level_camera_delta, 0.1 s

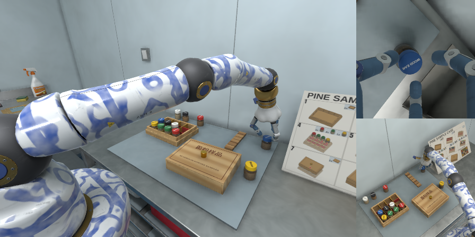R 363 347 618, 30 93 20, 86 -18 -48, 49, tips 0 -33 146, 28 16 146, -28 16 146. Base. Camera 1282, -2 39 92, 100 5 0

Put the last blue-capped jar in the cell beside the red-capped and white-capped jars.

R498514501500500500499t500500500i500500500m500499500
